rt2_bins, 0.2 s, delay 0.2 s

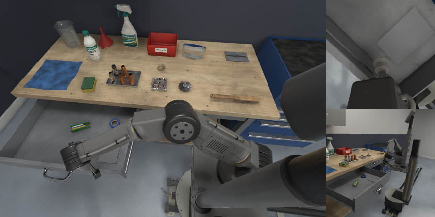R 71 655 152, 30 29 -91, 85 -52 11, 40. Base. Camera -101 308 810, 56 5 -83, 9 -100 0

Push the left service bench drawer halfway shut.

0 102 142 121 142 111 129 0 128 128 128
